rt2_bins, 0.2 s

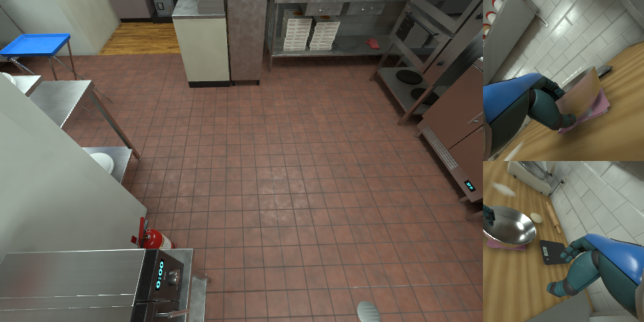R 622 -265 262, 6 7 -100, 70 71 9, 60, tips 15 9 124, 21 84 126, 4 84 125. L 494 -4 62, 64 6 -77, -76 -15 -64, 29, tips 15 -25 124, 21 -68 125, 4 -69 125. Base. Camera -1541 599 838, 2 56 -83, 100 -4 -1

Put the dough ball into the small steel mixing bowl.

0 128 128 128 128 128 128 97 128 128 128 128 128 128 128 128 128 117 126 149 131 134 127 178 128 128 128 128 128 128 128 128 128 128 128 128
